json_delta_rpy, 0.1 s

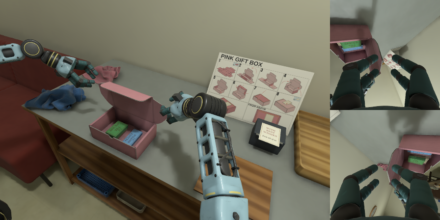R 607 -185 206, 49 65 -58, -87 30 -39, 28, tips 19 -22 131, 19 22 131, -19 22 131, -19 -22 131. L 606 189 207, 49 -65 -58, 87 32 38, 28, tips 19 22 132, 19 -22 131, -19 -22 131, -19 22 131. Base. Camera 126 -387 614, 70 33 -63, 46 -89 5

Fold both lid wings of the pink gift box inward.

{"right": {"position": {"x": 1.2, "y": 5.3, "z": -6.9}, "rotation": {"roll": 0.1, "pitch": 0.5, "yaw": 0.0}, "grip": 0.21, "thumb": {"thumb_x": 0.0, "thumb_y": 4.0, "thumb_z": 0.0}, "index": {"index_x": 0.0, "index_y": -4.0, "index_z": 0.1}, "middle": {"middle_x": 0.0, "middle_y": -4.1, "middle_z": 0.1}, "ring": {"ring_x": 0.0, "ring_y": 4.1, "ring_z": 0.1}}, "left": {"position": {"x": 1.7, "y": -6.6, "z": -5.7}, "rotation": {"roll": -0.3, "pitch": 0.7, "yaw": 0.0}, "grip": 0.21, "thumb": {"thumb_x": 0.0, "thumb_y": -4.2, "thumb_z": 0.0}, "index": {"index_x": 0.0, "index_y": 4.3, "index_z": -0.1}, "middle": {"middle_x": 0.0, "middle_y": 4.2, "middle_z": -0.4}, "ring": {"ring_x": 0.0, "ring_y": -3.1, "ring_z": -0.4}}}
